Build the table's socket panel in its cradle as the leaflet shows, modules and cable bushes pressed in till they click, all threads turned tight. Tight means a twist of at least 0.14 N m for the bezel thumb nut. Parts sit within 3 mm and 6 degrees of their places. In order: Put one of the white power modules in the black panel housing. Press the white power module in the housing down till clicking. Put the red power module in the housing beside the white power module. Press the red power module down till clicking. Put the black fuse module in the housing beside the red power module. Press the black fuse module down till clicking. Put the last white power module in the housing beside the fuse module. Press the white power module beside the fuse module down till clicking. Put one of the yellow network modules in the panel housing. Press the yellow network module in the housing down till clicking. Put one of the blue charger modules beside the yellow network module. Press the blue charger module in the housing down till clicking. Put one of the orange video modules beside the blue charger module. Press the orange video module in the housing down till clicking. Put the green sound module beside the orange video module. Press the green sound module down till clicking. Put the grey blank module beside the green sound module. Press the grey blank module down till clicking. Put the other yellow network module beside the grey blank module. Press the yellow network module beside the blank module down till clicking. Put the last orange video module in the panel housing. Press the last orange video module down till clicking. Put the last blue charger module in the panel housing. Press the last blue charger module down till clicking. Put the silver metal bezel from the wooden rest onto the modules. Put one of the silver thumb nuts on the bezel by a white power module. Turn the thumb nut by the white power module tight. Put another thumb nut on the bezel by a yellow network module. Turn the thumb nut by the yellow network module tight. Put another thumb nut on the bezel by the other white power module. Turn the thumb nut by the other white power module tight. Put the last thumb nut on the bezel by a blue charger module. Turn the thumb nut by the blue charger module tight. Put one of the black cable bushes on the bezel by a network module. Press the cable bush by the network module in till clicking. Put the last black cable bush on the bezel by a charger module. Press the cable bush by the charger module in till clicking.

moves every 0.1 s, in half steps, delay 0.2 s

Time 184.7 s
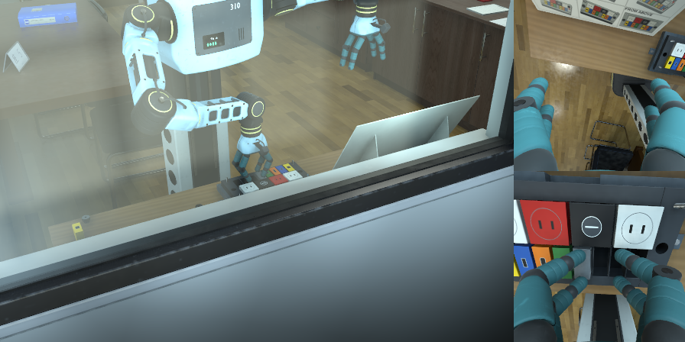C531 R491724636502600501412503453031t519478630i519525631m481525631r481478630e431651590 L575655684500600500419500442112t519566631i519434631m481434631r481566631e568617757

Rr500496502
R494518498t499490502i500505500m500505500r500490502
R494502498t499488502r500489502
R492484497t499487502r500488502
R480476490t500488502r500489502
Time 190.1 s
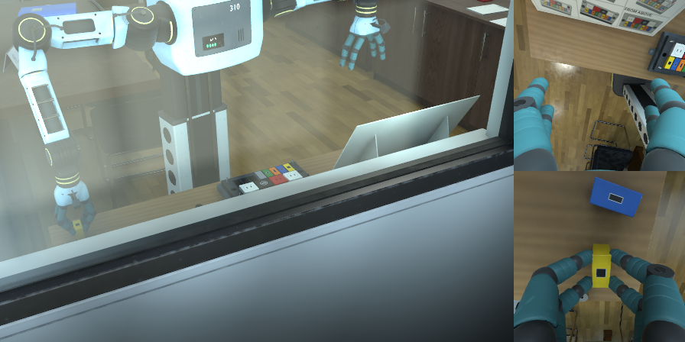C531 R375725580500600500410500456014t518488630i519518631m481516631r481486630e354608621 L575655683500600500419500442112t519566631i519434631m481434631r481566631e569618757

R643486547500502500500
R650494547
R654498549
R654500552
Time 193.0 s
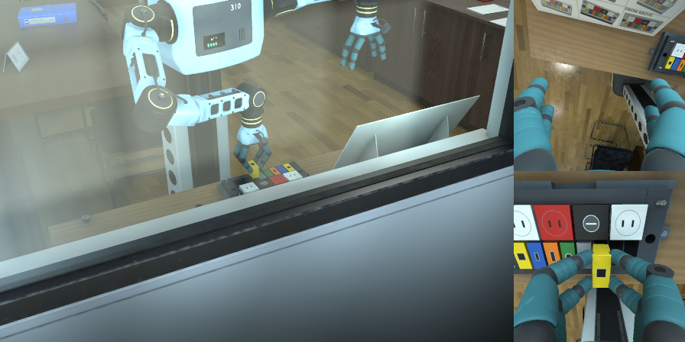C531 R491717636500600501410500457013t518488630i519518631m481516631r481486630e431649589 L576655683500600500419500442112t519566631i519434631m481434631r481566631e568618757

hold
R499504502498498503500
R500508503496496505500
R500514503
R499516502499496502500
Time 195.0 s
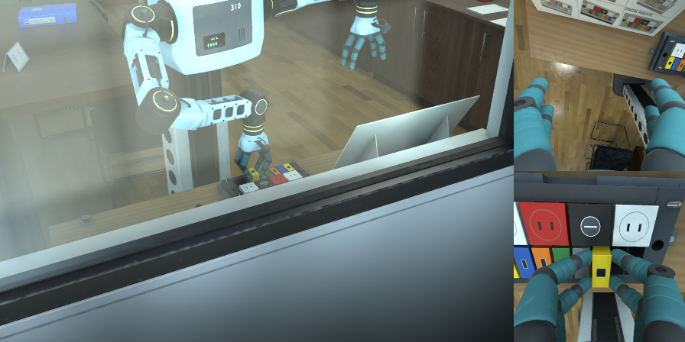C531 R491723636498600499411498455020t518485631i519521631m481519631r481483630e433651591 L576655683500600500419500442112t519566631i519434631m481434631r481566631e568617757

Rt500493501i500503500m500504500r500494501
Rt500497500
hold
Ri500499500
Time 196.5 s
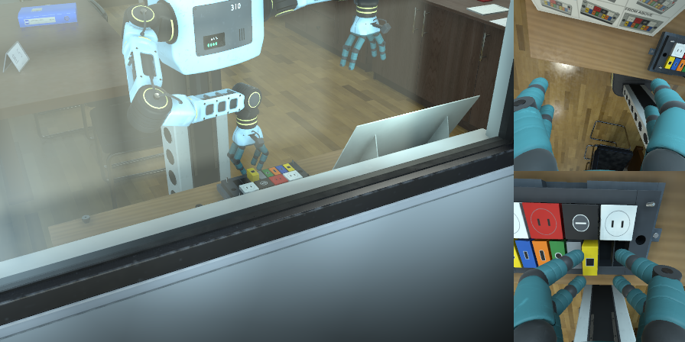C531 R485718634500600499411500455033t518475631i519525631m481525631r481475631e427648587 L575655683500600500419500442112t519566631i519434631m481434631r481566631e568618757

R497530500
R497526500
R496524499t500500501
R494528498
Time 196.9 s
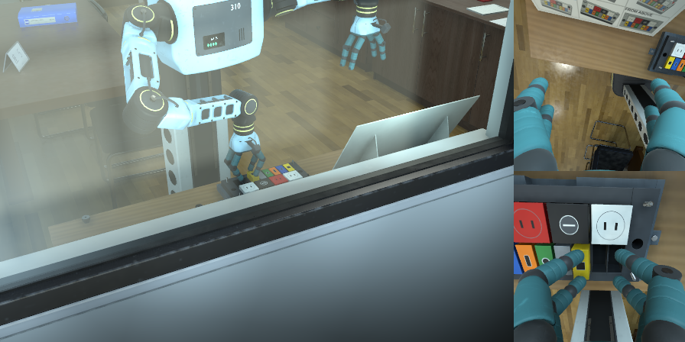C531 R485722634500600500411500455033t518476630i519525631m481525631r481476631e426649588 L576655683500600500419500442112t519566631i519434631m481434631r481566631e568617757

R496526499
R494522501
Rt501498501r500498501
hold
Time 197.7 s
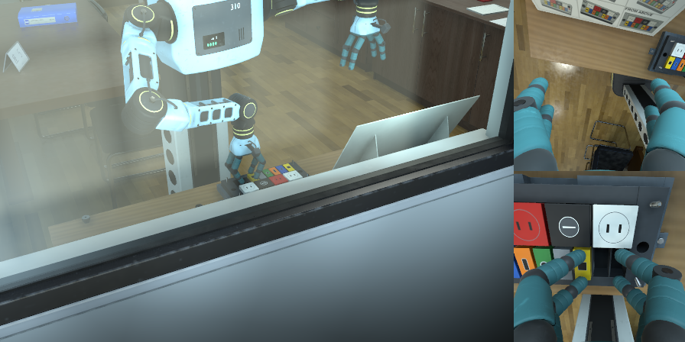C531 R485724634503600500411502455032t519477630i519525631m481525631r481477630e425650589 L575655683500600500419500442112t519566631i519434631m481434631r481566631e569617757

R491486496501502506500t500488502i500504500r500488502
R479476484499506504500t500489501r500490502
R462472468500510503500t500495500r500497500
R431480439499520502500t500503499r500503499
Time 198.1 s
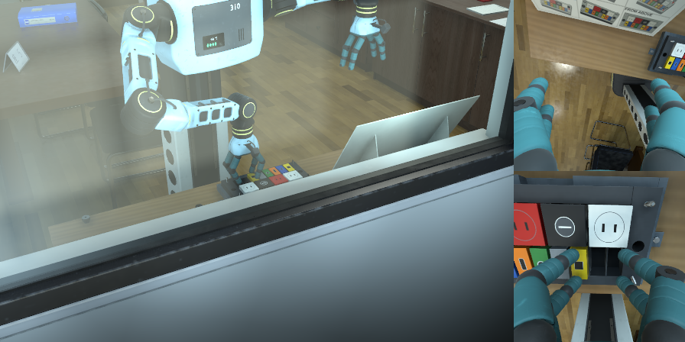C531 R484723632501600500410501456047t519466632i519529631m481529631r481467632e424649588 L576655683500600500419500442112t519566631i519434631m481434631r481566631e569618757

R405490417499530502500t500505499
R385498400499536502500t500505499
R377502391500540500500r500502500
R374504388500540500500
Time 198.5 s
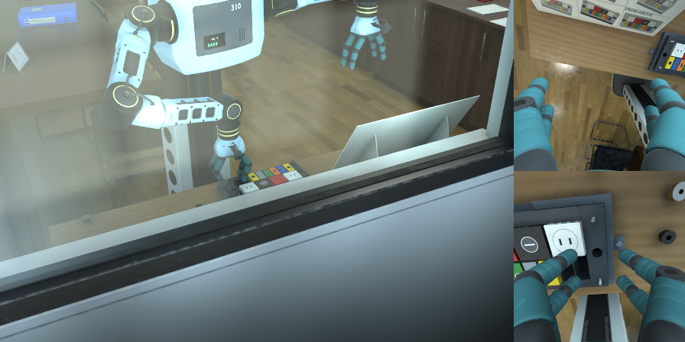C531 R467720617501600500404501473044t519469631i519529631m481529631r481469631e405642585 L575655683500600500419500442112t519566631i519434631m481434631r481566631e568618757

R374504388499540502500
R375502390499540502500
R375502387499540502500
R375504387499540502500
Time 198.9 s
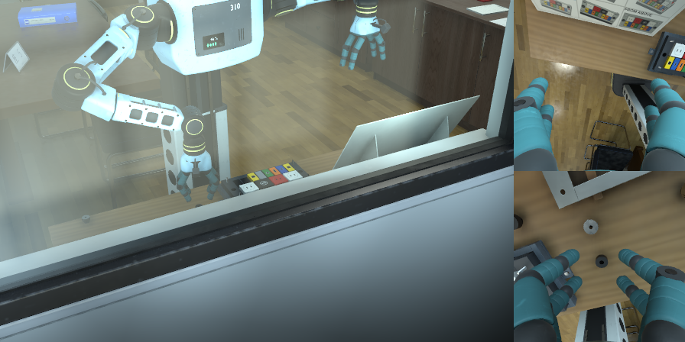C531 R447721600501600500400501495043t519470631i519529631m481529631r481470631e379630592 L575655683500600500419500442112t519566631i519434631m481434631r481566631e568618757

R374504388499540502500
R374502388499542502500
R374502388499542502500
R375502387499540502500
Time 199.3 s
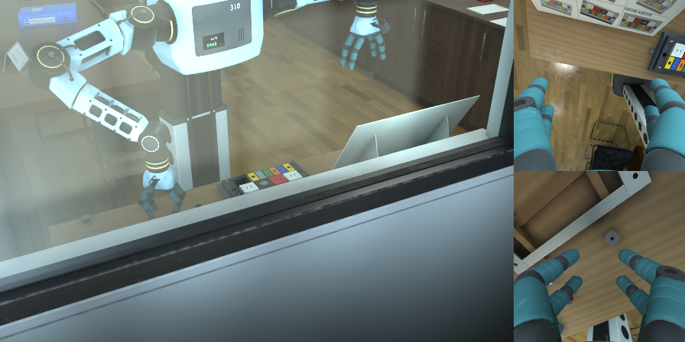C531 R425721579500600500402500520043t519470631i519529631m481530631r481470631e367621601 L575655683500600500419500442112t519566631i519434631m481434631r481566631e568617757

R377502388499540502500
R380504393497538500500
R390508403497536500500
R414514424497526500500
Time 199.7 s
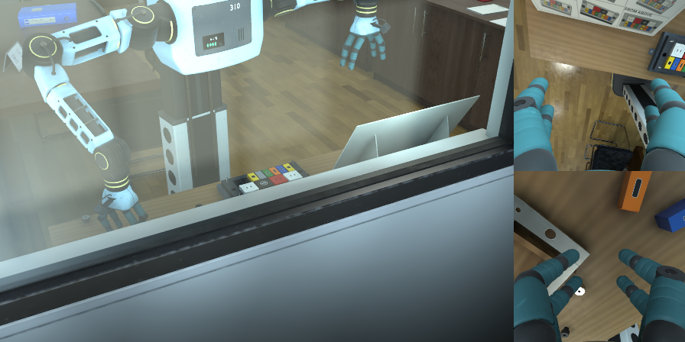C531 R403722559500600501410500544043t519470631i519529631m481530631r481470631e364618604 L575655683500600500419500442112t519566631i519434631m481434631r481566631e568617757

R442518448499518502500
R468516473
R487508490499504502500
hold
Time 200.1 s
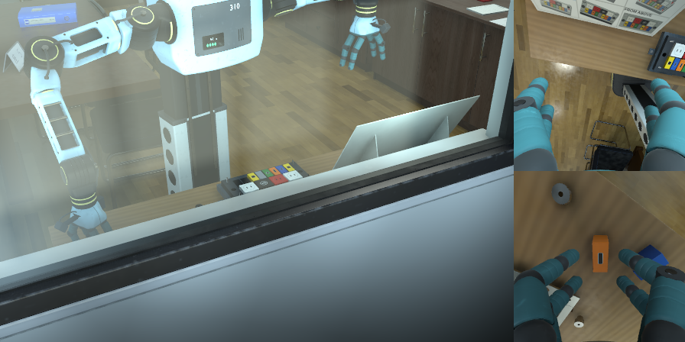C531 R391725548500600501417500555043t519470631i519529631m481530631r481470631e366621602 L575655683500600500419500442112t519566631i519434631m481434631r481566631e568617757

hold
hold
hold
R502500504
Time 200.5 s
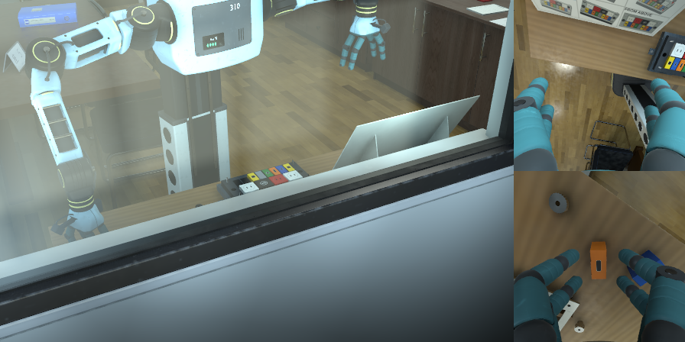C531 R390725548500600500417500556043t519470631i519529631m481530631r481470631e366621602 L575655683500600500419500442112t519566631i519434631m481434631r481566631e568617757

R504500505
hold
hold
hold
R502510501t500505500i500495500m500495500r500505500
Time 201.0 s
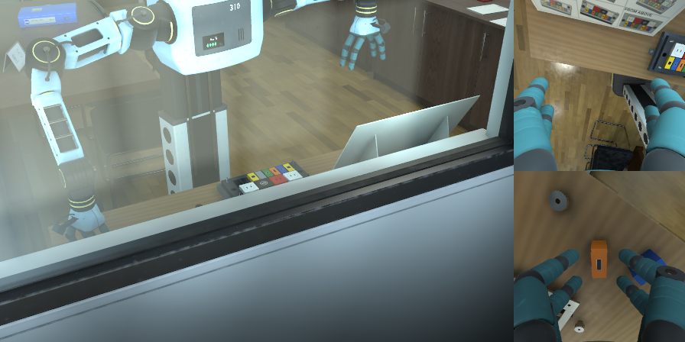C531 R391725548500600500417500556043t519470631i519529631m481530631r481470631e366621602 L575655683500600500419500442112t519566631i519434631m481434631r481566631e568617757

R500520503
R500526503t500505500i500495500m500495500r500505500
R499524502t500505500i500495500m500495500r500505500
Rt500505500i500495500m500495500r500505500
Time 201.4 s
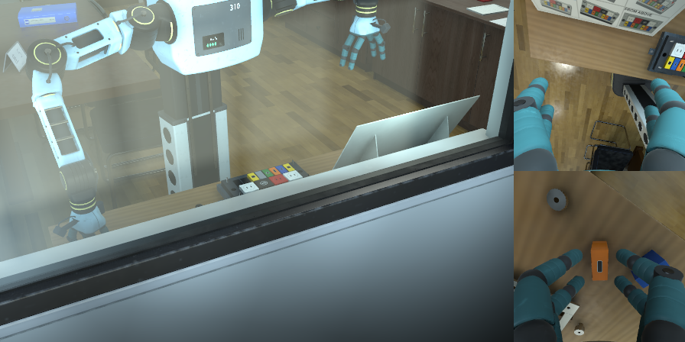C531 R391728549500600500417500556034t519475631i519525631m481525631r481474631e367622601 L575655683500600500419500442112t519566631i519434631m481434631r481566631e568617757

R500506503t500505500i500495500m500495500r500505500
Rt500505500i500495500m500495500r500505500
Rt500505500i500495500m500495500r500505500
Rt500505500i500495500m500495500r500505500
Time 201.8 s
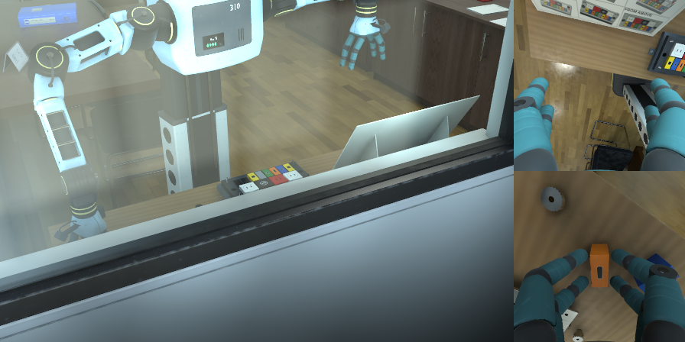C531 R391730549500600500417500556021t519482631i519519631m481519631r481481631e368623600 L575655683500600500419500442112t519566631i519434631m481434631r481566631e568617757

Rt500505500i500495500m500495500r500505500
Rt500505498i500491497m500491497r500509497
R502496501t500518492i500472486m500472486r500528486
R508482509500498500500t500529483i500458470m500458470r500542470
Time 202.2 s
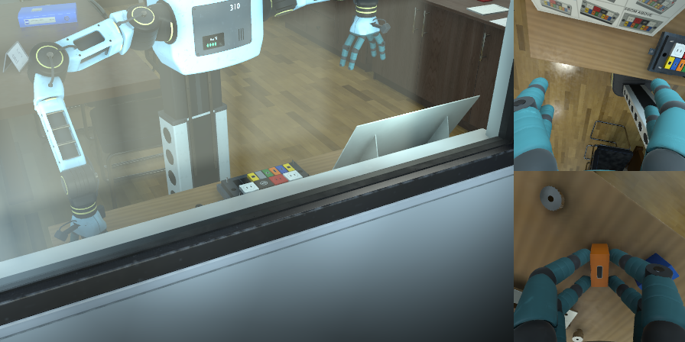C531 R391730549500600500417500556017t519484631i519517632m481517632r481483632e368623600 L575655683500600500419500442112t519566631i519434631m481434631r481566631e568617757

R521464521500496500500t500531480i500455464m500455464r500545464
R548460546500486500500r500544465
R573464569500478500500m500456465
R594474587501470498500
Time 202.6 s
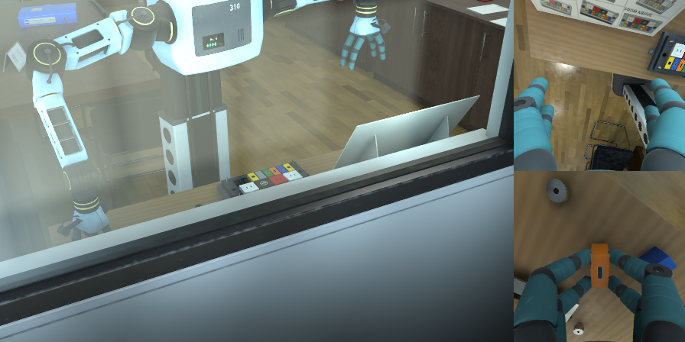C531 R394726552500600500415500553013t519486630i519516631m481515631r481485630e366620602 L575655683500600500419500442112t519566631i519434631m481434631r481566631e568617757

R607482597501466498500
R612486603501464498500
R615488606501462498500
R614488608501462498500
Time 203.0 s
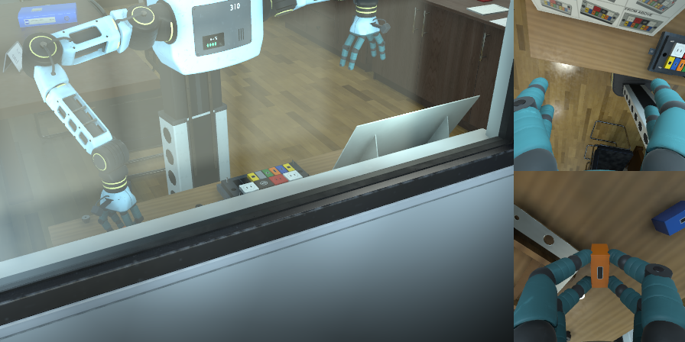C531 R415721570500600499405500533013t519486630i519516631m481515631r481485630e365619604 L575655683500600500419500442112t519566631i519434631m481434631r481566631e569617757

R614490608501464498500
R613490606501464498500
R613490606503464500500e560548455
R613488606503464500500
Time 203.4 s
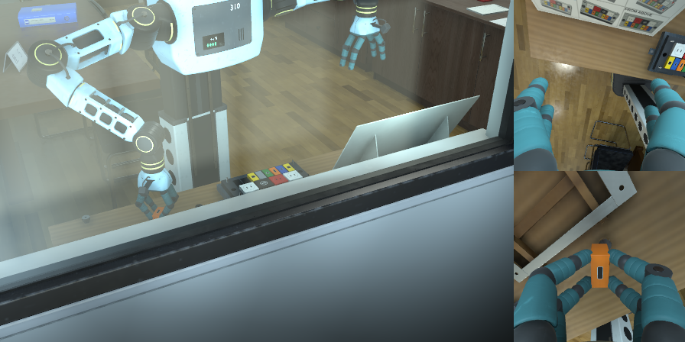C531 R433720586500600499401500513013t519486630i519516631m481515631r481485630e369624599 L575655683500600500419500442112t519566631i519434631m481434631r481566631e568617757

R614488605500464500500
R614488605500464500500
R613488606501464498500
R613488606501464498500
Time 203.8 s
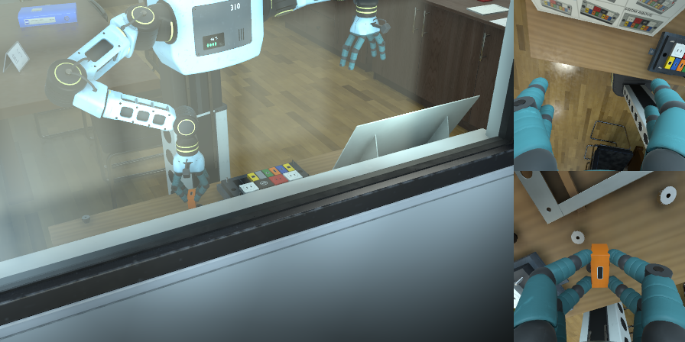C531 R453718605499600500400499491013t519486630i519516631m481515631r481485630e384635590 L575655683500600500419500442112t519566631i519434631m481434631r481566631e568617757

R611488605501464498500t499529482i500455464m500456464r500543466
R606490599501466498500e643550494
R596494591501468498500e635540505
R575500573501476498500
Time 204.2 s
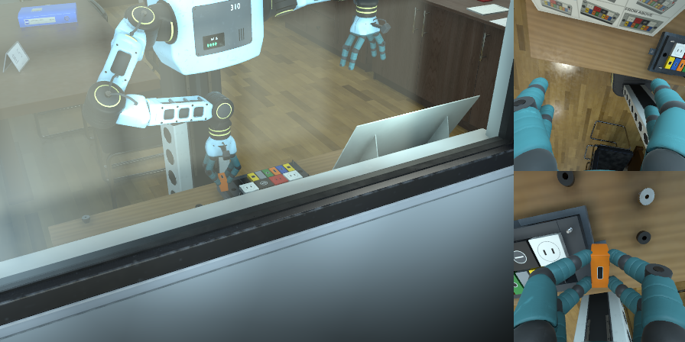C531 R474716623500600500405500469013t518486630i519516631m481515631r481485630e408647587 L576655683500600500419500442112t519566631i519434631m481434631r481566631e568617757

R553506553501484498500
R527506528501492498500
R509504512500496497500
hold
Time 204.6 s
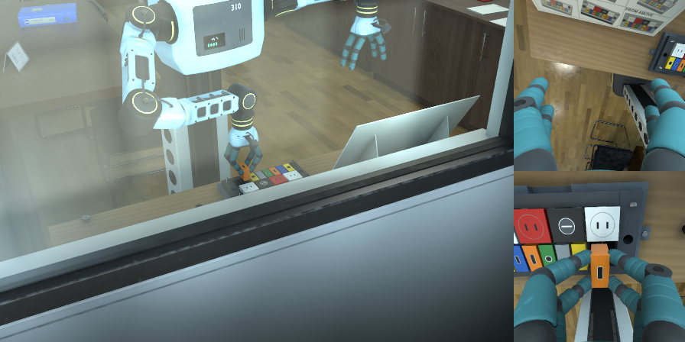C531 R485717633499600500409499458013t518486630i519516631m481515631r481485630e424651589 L576655683500600500419500442112t519566631i519434631m481434631r481566631e568618757

hold
hold
hold
hold
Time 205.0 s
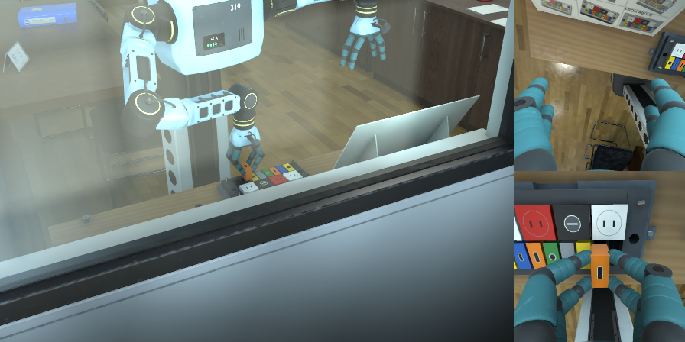C531 R485717634500600500409500458013t518486630i519516631m481515631r481485630e424651589 L576655683500600500419500442112t519566631i519434631m481434631r481566631e568618757

R496498499
R494498498
hold
hold
hold
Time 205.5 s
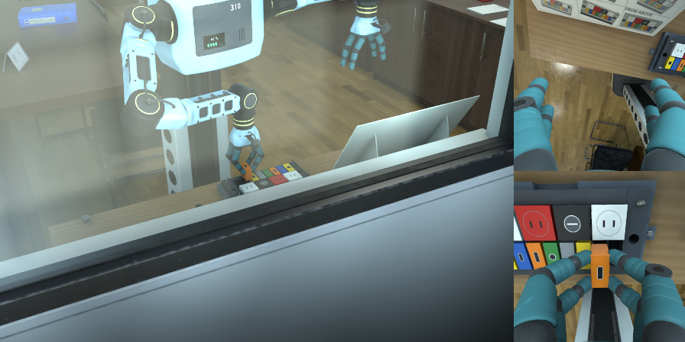C531 R485717633500600500409500458013t518486630i519516631m481515631r481485630e423651589 L576655683500600500419500442112t519566631i519434631m481434631r481566631e568618757

R499504502499500504500
R499510502497498508500
R499514502t500529483
R499516502
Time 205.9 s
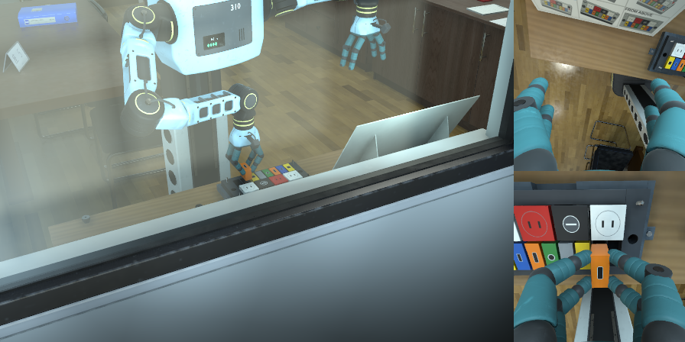C531 R485718634498600499410497457013t518486630i519516631m481515631r481485630e425651589 L576655683500600500419500442112t519566631i519434631m481434631r481566631e568618757

R497516500
R497518500
R497516500
R497516500
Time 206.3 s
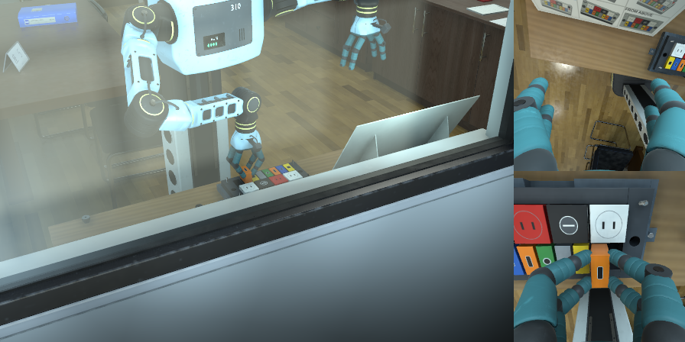C531 R485721634497600499410497457013t518486630i519516631m481515631r481485630e426653590 L576655683500600500419500442112t519566631i519434631m481434631r481566631e568618757

R497510500
hold
hold
R497500500
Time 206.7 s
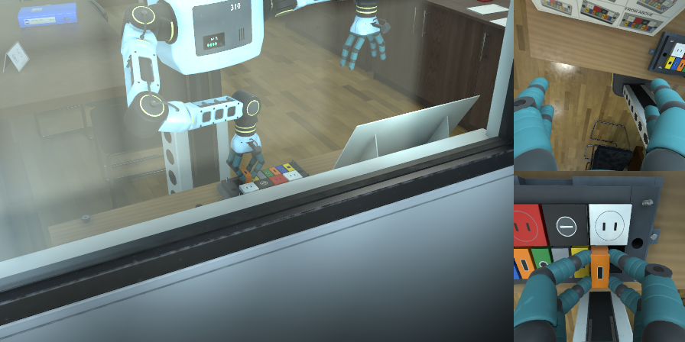C531 R485723634497600499410497457013t518486630i519516631m481515631r481485630e426653591 L576655683500600500419500442112t519566631i519434631m481434631r481566631e568618757

hold
Rt500522488i500463475m500463475r500535477
Rt500508497i500486494m500486494r500513495
Rt500499500i500501500m500501500r500499500
Rt500497500i500503500m500503500r500497500
Rt500496500i500505500m500505500r500495500
Rt500492501i500507500m500507500r500492500
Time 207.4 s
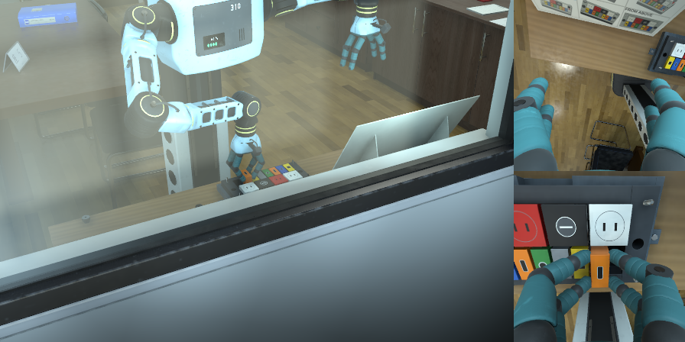C531 R485723634497600499410497457018t519483630i519518631m481518631r481483631e426653591 L576655683500600500419500442112t519566631i519434631m481434631r481566631e568618757

hold
hold
Ri500501500r500498500
hold
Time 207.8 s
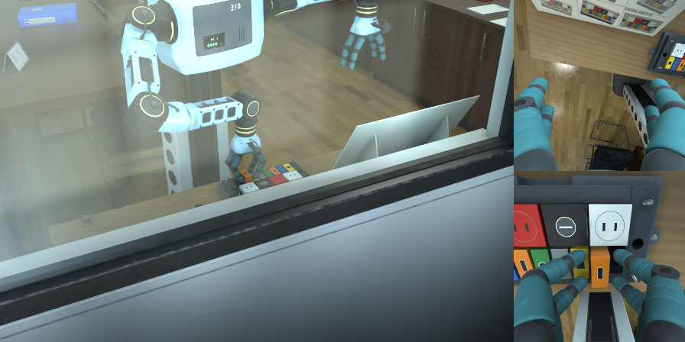C531 R485723634497600499410497457032t519476631i519525631m481524631r481476631e426653591 L576655683500600500419500442112t519566631i519434631m481434631r481566631e568618757

hold
R497478500
R496460499
R491462496502494497500
R483478489504486495500
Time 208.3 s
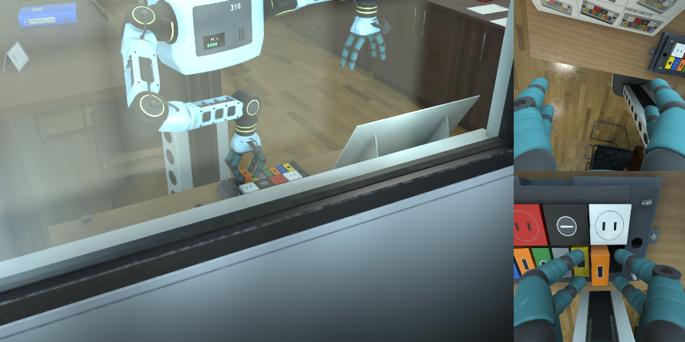C531 R485720634497600499410497457033t519476631i519525631m481525631r481475631e426652590 L576655683500600500419500442112t519566631i519434631m481434631r481566631e568618757

R473490482504476495500
R469498478502472497500
R475514483500478500500
R486532492500488500500
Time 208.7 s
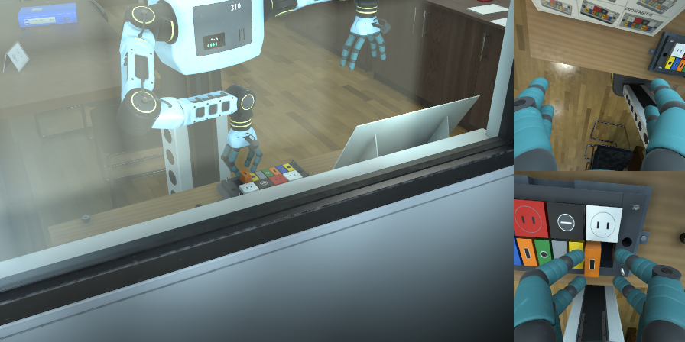C531 R481717631500600500417500445033t519476631i519525631m481525631r481475631e420649587 L576655683500600500419500442112t519566631i519434631m481434631r481566631e568618757

R494536498
R497530500
R497526500
R496526499
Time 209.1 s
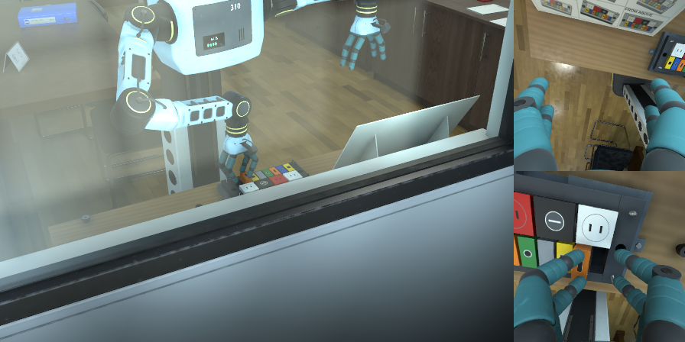C531 R480722630500600500419500442032t519476631i519525631m481525631r481476630e418650588 L576655683500600500419500442112t519566631i519434631m481434631r481566631e568618757

R496530499r500499501
R496528499t500498501
Rr500498502
hold
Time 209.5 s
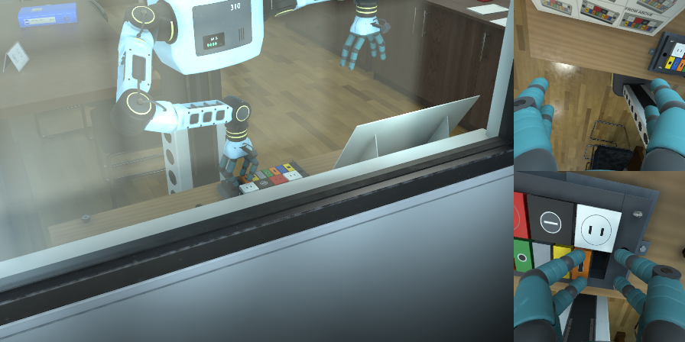C531 R480724630501600501419502442031t519477630i519525631m481525631r481477630e418650588 L575655683500600500419500442112t519566631i519434631m481434631r481566631e568617757

Rt500496502
R494520498r500496502
Rr500496503
R496518499t500490502i500505500m500505500r500490503
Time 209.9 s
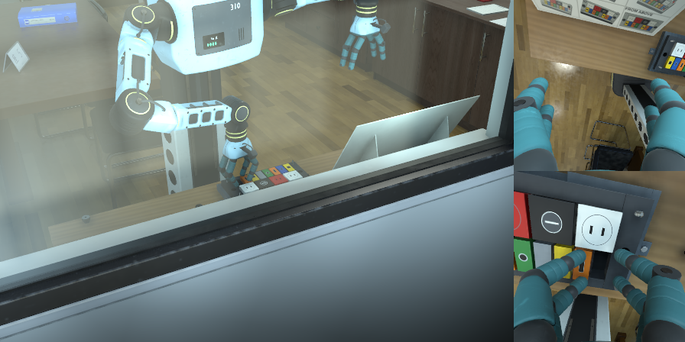C531 R480724630502600501419502442031t519477630i519525631m481525631r481477630e418650588 L575655684500600500419500442112t519566631i519434631m481434631r481566631e568617757

R496502499t500488502r500489503
R492484497496502505500t500487502r500488502
R480476487498510503500t500488502r500488502
R459472474498520503500t500497500r500494500
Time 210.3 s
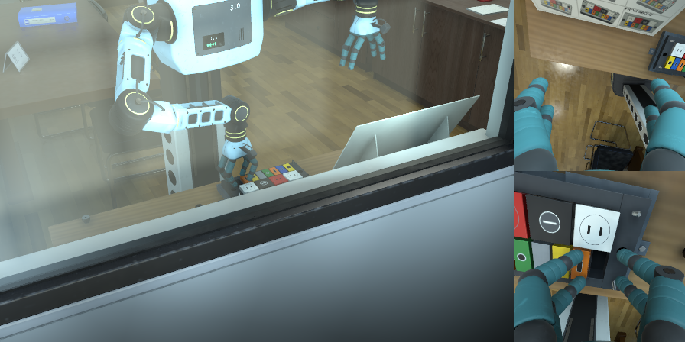C531 R480723629501600501418501442046t519466632i519529631m481529631r481469632e417650588 L576655683500600500419500442112t519566631i519434631m481434631r481566631e569618757

R424482454499538502500t500504499r500502499
R396492435499556502500t500506499r500505499
R375498420499570502500
R367502411499576502500
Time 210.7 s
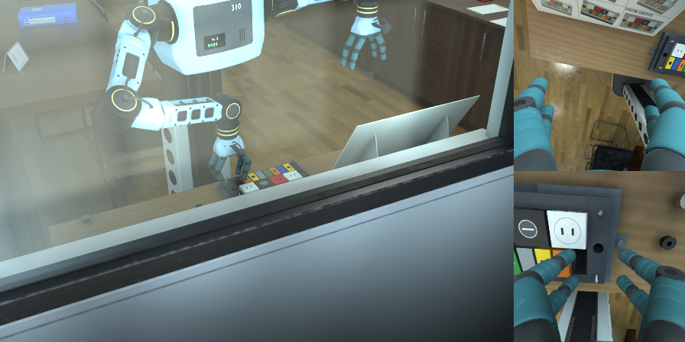C531 R469720623500600500408500460045t519468632i519529631m481530631r481468632e404645587 L576655683500600500419500442112t519566631i519434631m481434631r481566631e568618757

R364504408499578502500
R364504408500578500500
R365502409499578502500
R362502410499578502500
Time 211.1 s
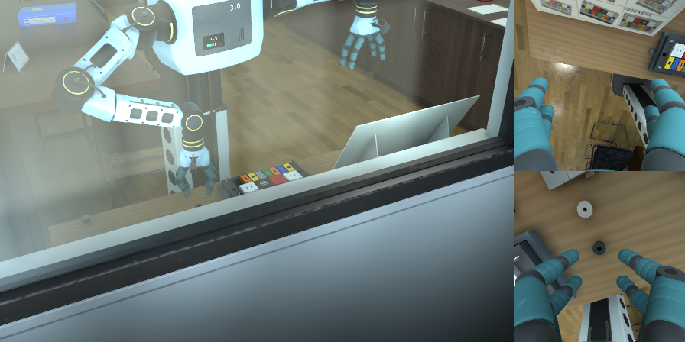C531 R445721606501600500400500506043t519470631i519529631m481530631r481470632e377632594 L575655683500600500419500442112t519566631i519434631m481434631r481566631e568618757

R364502408499578502500
R364502408500578500500
R364502408499578502500
R364502408499578502500
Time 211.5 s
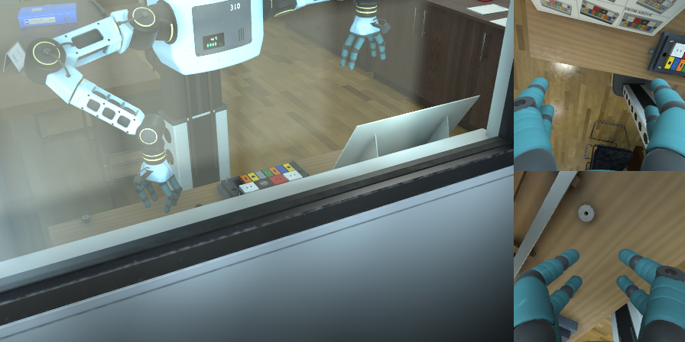C531 R418721588500600501418500557043t519470631i519529631m481530631r481470632e363618605 L575655683500600500419500442112t519566631i519434631m481434631r481566631e569617757

R362502410499578502500e476474535
R364502411499578502500
R372504414499574502500
R381508422499566502500
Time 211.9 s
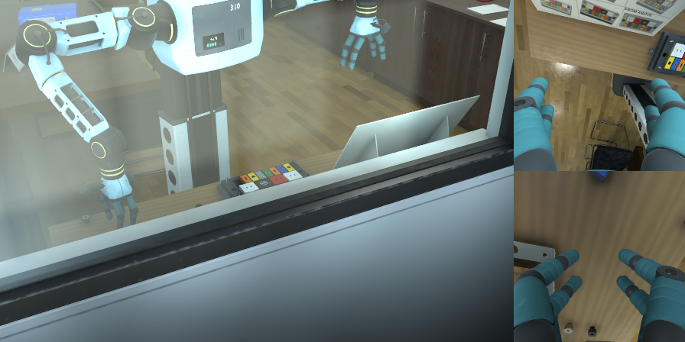C531 R397722574500600501449500586043t519470631i519529631m481530631r481470632e359612612 L575655683500600500419500442112t519566631i519434631m481434631r481566631e569617757

R406514438499550502500
R436520459499534502500
R467516480
R486508492499506502500
